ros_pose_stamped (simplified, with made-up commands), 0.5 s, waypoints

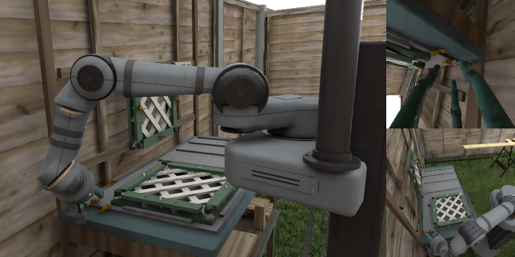R 632 178 57, 57 -60 -56, 9 73 -68, 59. Base. Camera -196 720 476, 60 -77 -22, -79 -61 -1
pose: {position: {x: 0.6319, y: 0.1784, z: 0.0571}, orientation: {x: -0.069, y: 0.880, z: -0.364, w: 0.296}}
gripper: {position: 0.0588}
base: {forward: 0.0000, left: 0.0000, turn_left: 0.000}

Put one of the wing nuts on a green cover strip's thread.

pose: {position: {x: 0.6509, y: 0.1579, z: 0.0388}, orientation: {x: -0.071, y: 0.869, z: -0.380, w: 0.309}}
